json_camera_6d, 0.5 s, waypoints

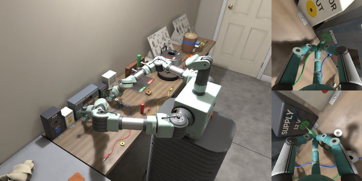R -198 52 1681, -58 43 69, 66 75 9, 8, tips 0 -21 147, 9 1 146, -6 -2 143. L -350 179 1494, -59 35 72, -58 -81 -8, 9, tips 0 20 146, 9 -2 144, -9 -2 144. Base. Camera 1105, 5 -80 -59
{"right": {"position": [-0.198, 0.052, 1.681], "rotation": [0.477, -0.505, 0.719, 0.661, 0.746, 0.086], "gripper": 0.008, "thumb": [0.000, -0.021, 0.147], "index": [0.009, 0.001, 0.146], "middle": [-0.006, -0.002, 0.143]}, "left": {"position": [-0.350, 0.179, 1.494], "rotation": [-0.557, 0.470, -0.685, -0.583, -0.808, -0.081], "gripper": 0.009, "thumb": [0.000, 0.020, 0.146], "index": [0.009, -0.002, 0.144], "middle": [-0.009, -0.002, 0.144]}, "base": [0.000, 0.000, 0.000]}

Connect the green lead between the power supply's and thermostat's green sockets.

{"right": {"position": [-0.201, 0.050, 1.683], "rotation": [0.477, -0.505, 0.719, 0.661, 0.746, 0.086], "gripper": 0.007, "thumb": [0.000, -0.020, 0.146], "index": [-0.003, -0.002, 0.140], "middle": [0.008, -0.005, 0.135]}, "left": {"position": [-0.350, 0.179, 1.494], "rotation": [-0.557, 0.470, -0.685, -0.583, -0.808, -0.081], "gripper": 0.000, "thumb": [0.000, 0.020, 0.146], "index": [-0.002, -0.001, 0.139], "middle": [0.001, -0.001, 0.139]}, "base": [0.000, 0.000, 0.000]}
